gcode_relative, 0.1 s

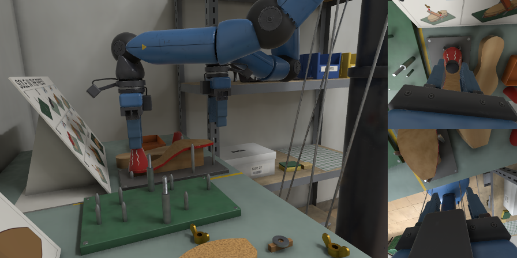R 325 -118 945, 0 0 -100, 0 -100 0, 59. L 560 -60 918, -1 0 -100, -10 -100 0, 36. Base. Camera 561 589 1083, -22 -95 -21, -97 23 -3

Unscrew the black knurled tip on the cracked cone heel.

T2 G91 G1 X0.2 Y0.1 Z-0.4 A-0.2 B-0.1 C-1.4 S0.0
